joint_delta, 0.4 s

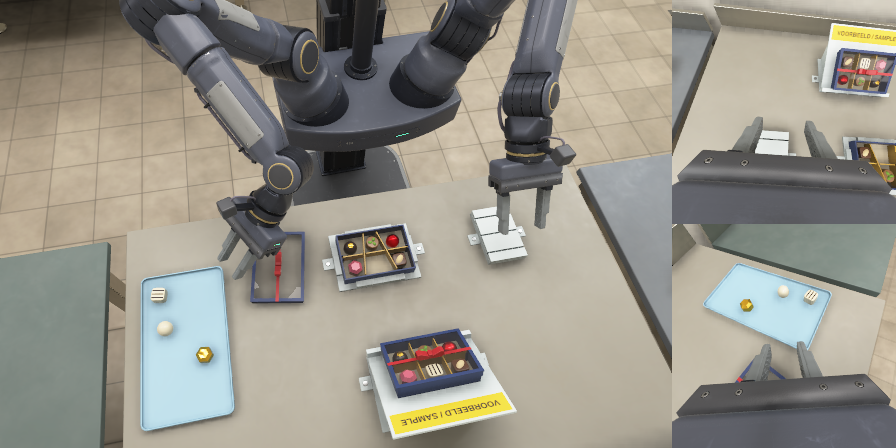R joints 40 29 47 109 87 -71 113, 496 -389 78, 32 -59 -74, -88 -47 -1, 36. L joints -27 20 -11 106 125 -26 52, 560 135 147, 67 -3 -74, -4 -100 0, 60. Torso joints 479. Camera 827 -290 851, -43 12 -89, 22 97 3

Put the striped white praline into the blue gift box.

R502544455374539433517500 L500500500500500500500500
